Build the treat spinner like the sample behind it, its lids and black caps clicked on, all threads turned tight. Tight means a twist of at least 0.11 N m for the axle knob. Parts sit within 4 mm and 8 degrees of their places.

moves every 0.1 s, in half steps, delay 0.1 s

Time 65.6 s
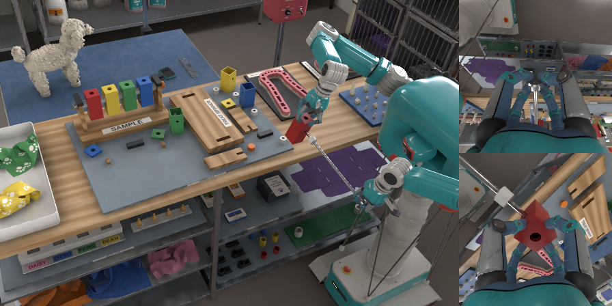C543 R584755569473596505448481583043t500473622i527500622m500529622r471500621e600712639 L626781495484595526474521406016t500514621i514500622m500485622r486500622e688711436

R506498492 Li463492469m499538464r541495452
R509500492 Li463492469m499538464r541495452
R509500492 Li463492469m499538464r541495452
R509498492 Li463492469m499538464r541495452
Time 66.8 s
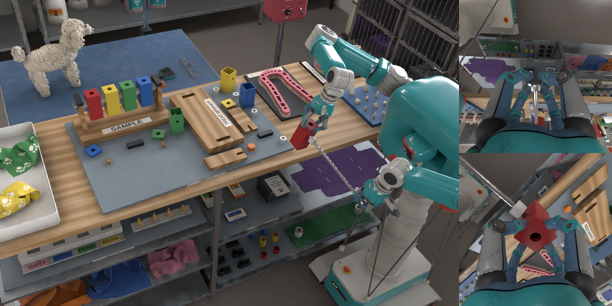C543 R588756563473596505448482584043t500473622i527500622m500529622r471500621e598712633 L626781495484595526474521406016t500514621i514500622m500485622r486500622e688711436

R506498495 Li463492469m499538464r541495452
Li463492469m499538464r541495452
Li463492469m499538464r541495452
Li463492469m499538464r541495452
Li463492469m499538464r541495452
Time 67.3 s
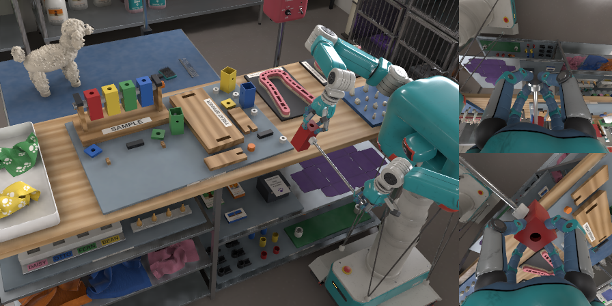C543 R588757562473596505448482584043t500473622i527500622m500529622r471500621e598712632 L626781495484595526474521406016t500514621i514500622m500485622r486500622e688711436

Li463492469m499538464r541495452
R504498499 Li463492469m499538464r541495452
R507498493 Li463492469m499538464r541495452
R511500485 Li463492469m499538464r541495452
R515502478 Li463492469m499538464r541495452
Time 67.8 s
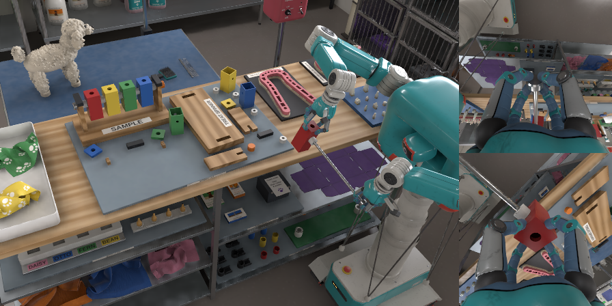C543 R589757561473596505448482583043t500473622i527500622m500529622r471500621e598712631 L626781495484595526474521406016t500514621i514500622m500485622r486500622e688711436

R521504470 Li463492469m499538464r541495452
R527506462e498494459 L501496501503500503500i463492469m499538464r541495452
R529508457e498494456 Li463492469m499538464r541495452
R529508455499500501500e498498450 L503496500504500502500i463492469m499538464r541495452
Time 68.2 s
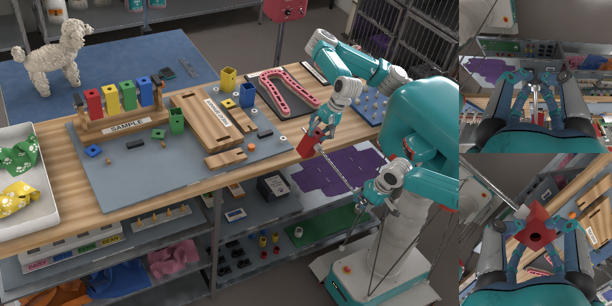C543 R595759552473596505448481583043t500473622i527500622m500529622r471500621e597711622 L626781495484595526474522406016t500514621i514500622m500485622r486500622e688711436

R531508453e500498449 Li463492469m499538464r541495452
R531508453 Li463492469m499538464r541495452
R531508453500498500500 L503496503503498503500i463492469m499538464r541495452
R531508453 L503496503i463492469m499538464r541495452
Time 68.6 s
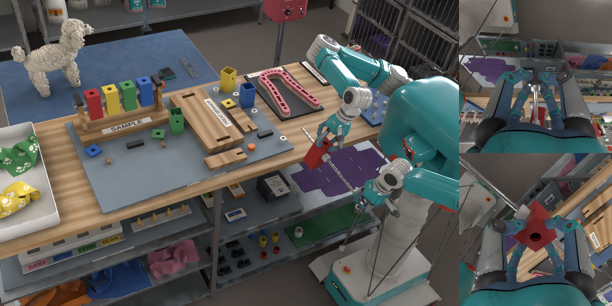C543 R601762542473596504448482583043t500473622i527500622m500529622r471500621e597711610 L626781495483595527474522406016t500514621i514500622m500485622r485500622e689711436

R531508453 L503496500504500502500i463492469m499538464r541495452
R532508455 Li463492469m499538464r541495452
R532508455 Li463492469m499538464r541495452
R532508455497500500500 L503496503504500504500i463492469m499538464r541495452
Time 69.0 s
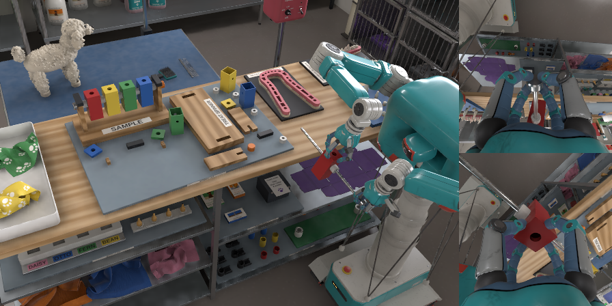C543 R607764532473596504448482583043t500473622i527500622m500529622r471500621e599712598 L627781495483595528474523406016t500514621i514500622m500485622r485500622e689712435

R531508453 Li463492469m499538464r541495452
R529506455 Li463492469m499538464r541495452
R526506463500498500500 L501496501504500502500i463492469m499538464r541495452
R521504470 Li463492469m499538464r541495452
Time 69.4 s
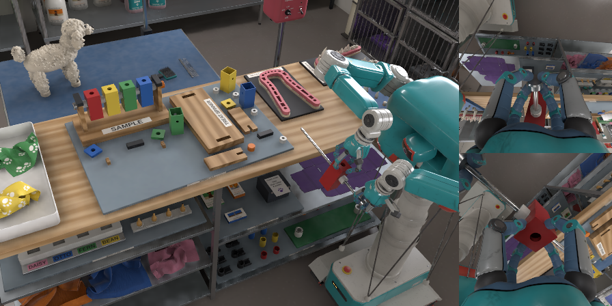C543 R613766522473596504447482583043t500473622i527500622m500529622r471500621e602713588 L627781495483594529474524406016t500514621i514500622m500485622r485500622e689712435

R517502480 Li463492469m499538464r541495452
R510500488 Li463492469m499538464r541495452
R506500495 Li463492469m499538464r541495452
Li463492469m499538464r541495452
